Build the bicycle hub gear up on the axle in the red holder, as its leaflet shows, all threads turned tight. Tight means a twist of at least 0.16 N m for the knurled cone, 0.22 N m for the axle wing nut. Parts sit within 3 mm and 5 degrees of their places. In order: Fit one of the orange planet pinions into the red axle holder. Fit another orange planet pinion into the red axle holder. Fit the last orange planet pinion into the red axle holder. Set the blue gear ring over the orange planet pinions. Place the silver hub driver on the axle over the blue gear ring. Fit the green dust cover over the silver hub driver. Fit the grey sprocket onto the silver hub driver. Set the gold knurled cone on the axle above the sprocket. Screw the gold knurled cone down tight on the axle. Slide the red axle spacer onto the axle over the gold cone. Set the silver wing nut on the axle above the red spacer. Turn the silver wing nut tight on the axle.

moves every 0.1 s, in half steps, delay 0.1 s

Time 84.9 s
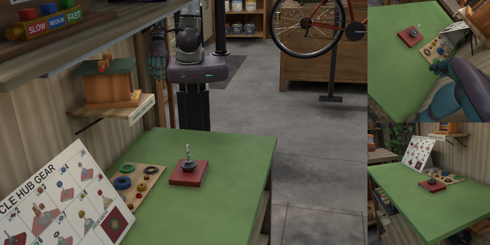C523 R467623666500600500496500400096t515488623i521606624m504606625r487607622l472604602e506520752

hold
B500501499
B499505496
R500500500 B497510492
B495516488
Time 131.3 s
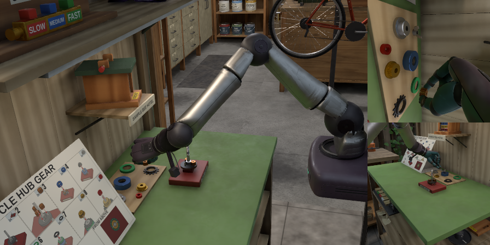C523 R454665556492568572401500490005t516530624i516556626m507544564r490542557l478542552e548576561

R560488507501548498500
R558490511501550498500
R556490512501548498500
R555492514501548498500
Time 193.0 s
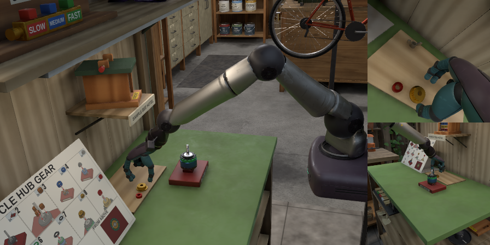C523 R449676549501600500404501529050t515514624i524579625m506580625r490540566l479539560e549577525

hold
hold
hold
R503498503
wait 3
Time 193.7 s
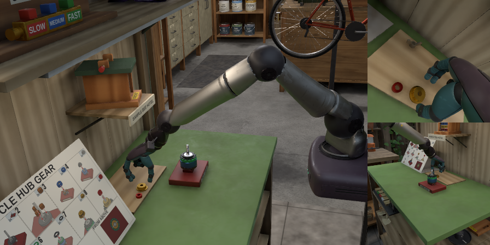C523 R449677549500600500404500530050t515514624i524579625m506580625r490540566l479539560e549577525

R502512501t500505500i500495500m500495500
R502526501
R502534501t500505500i500495500m500495500
R502530501t500504500i500495500m500495500
R504520501t500504500i500495500m500495500
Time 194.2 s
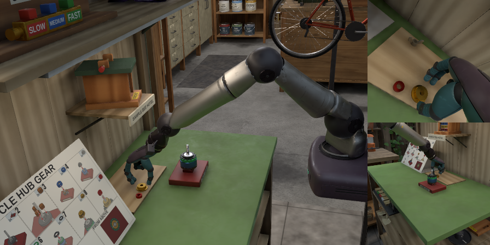C523 R449680549500600500404500530041t515519624i524574625m506575625r490540566l479539560e547579526

R504512501t500504500i500496500m500495500
Rt500504500i500496500m500495500
Rt500504500i500496500m500495500
Rt500504500i500496500m500495500
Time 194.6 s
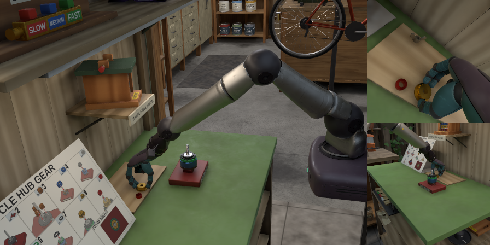C523 R449683549500600500404500530030t515523624i524569625m506568625r490540566l479539560e546580526

R502498501t500499500i500495500m500495500
Ri500495500m501500500
Rt500506499i500499500m500498499r500500499l500500499
Rt501516497i499497499m500495498r500500497l501500498
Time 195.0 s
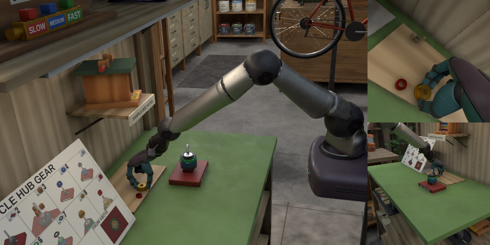C523 R449683549500600500404500530027t515523625i524565626m506565626r490540566l479539560e546580526

Rt501518496i499496498m499494497l501500497
Rt501515496i499495498m500493497r500500497
Rt501516496i499493498m500491497r500500497l501500497
Ri499492498m500490496r500500497
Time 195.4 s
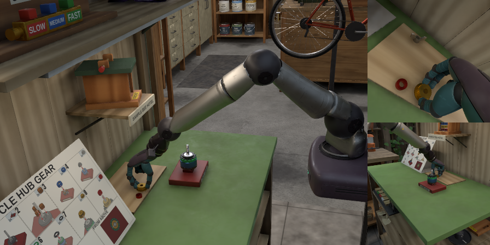C523 R449683549500600500404500530024t515526624i523565625m506566626r490540563l479539557e546580526

Rr500500497l500500498
R502488501t501517496r500500497l500500498
R504468501l500500498
R513442505i499492498m499489496r499501498l500501498
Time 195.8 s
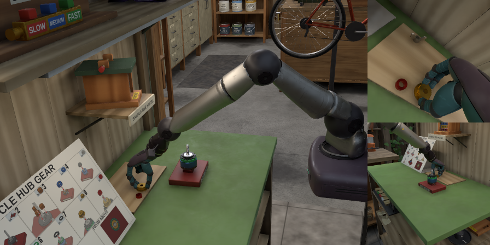C523 R449683549500600500405500530024t515526624i523565625m506566626r491540560l479539554e546580526

R525418512499502502500t502518495l500501498
R542402524499504502500t502519495i499491498r500501498
R560398537500506500500t502520494i499490497m500488495r500501499l500501499
R581406550500508500500r500501499
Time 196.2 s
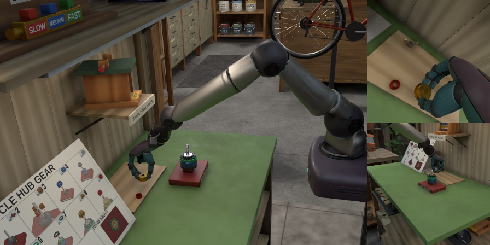C523 R452672551500600500405500531024t515527624i524565626m506566626r490541557l479540552e552573526

R598422561500510500500r500502499l500501499
R610434564500512500500l500501499
R613438561501512498500
R613446552501510498500
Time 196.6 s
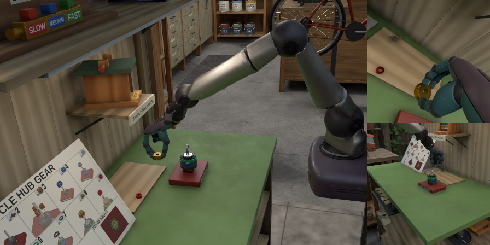C523 R466658560499600500407499536024t515527624i524565625m506566626r490542556l478541551e566561529

R607460545501508498500
R591482537500506500500
R569504528
R544516520500504500500
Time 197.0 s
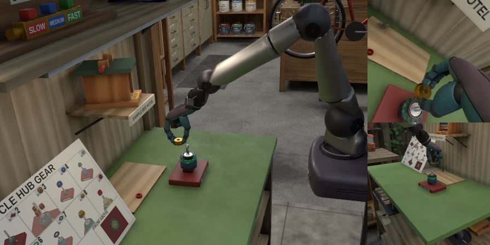C523 R484651567499600500409499540024t515527624i524565625m506566626r490543556l478542551e581552532

R523514512
hold
R506500502501500498500
hold
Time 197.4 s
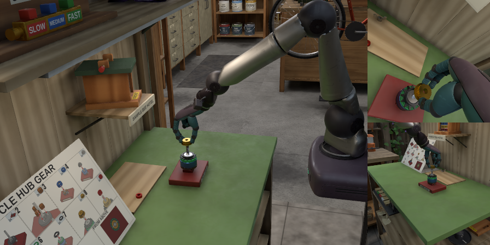C523 R489653570499600500409499542024t515527624i524565625m506566626r490543556l478542551e584551533

hold
R502502501
R502506501
R502512501
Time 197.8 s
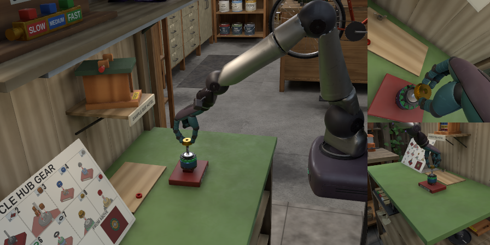C523 R489653570500600501409500542024t515527624i524565625m506566626r490543556l478542551e583551533

R504516501
R504524501
R504530501497500501500
R502532501
